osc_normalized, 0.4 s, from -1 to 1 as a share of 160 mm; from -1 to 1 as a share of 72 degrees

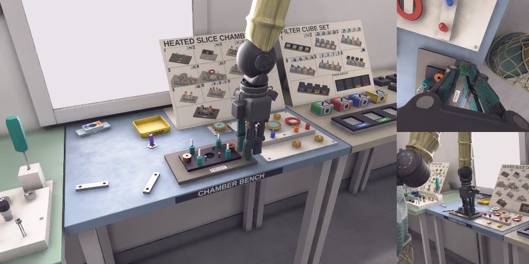R 500 -329 46, 0 0 -100, -78 63 0, 17. Base. Camera 298 285 440, 44 -76 -48, -87 -49 -2

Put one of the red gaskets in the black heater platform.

[-0.038, -0.156, 0.279, -0.001, 0.000, -0.035, -0.02, 0.000, 0.000, 0.000]
